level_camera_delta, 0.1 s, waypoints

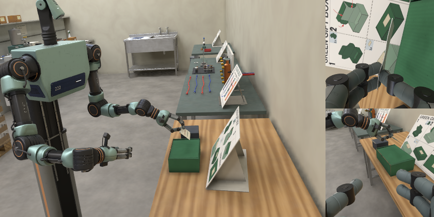R -211 559 1140, 44 31 84, 88 1 -47, 46, tips 0 -32 146, 12 31 147, -12 31 147. L 56 630 1508, 86 50 -12, -51 86 -4, 0, tips 0 6 144, 12 -4 146, -12 -5 146. Base. Camera 1599, -2 32 95, 100 7 0

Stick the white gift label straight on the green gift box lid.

R499500500499500500499t500500500i500500500m500500500 L501557502501499500500t500476486i500519490m500520488 B500500500
